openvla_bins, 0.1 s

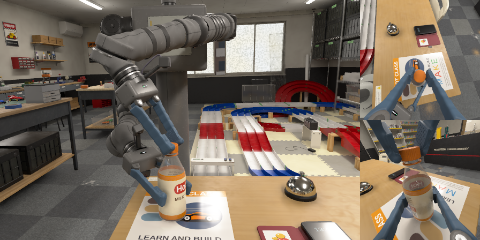R -15 168 588, 62 43 -65, -76 15 -63, 60. L -20 53 567, 55 83 -5, -39 21 -90, 31. Camera 1049, -3 -98 -21

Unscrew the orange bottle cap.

128 128 128 128 128 128 113 128 128 128 128 128 128 112
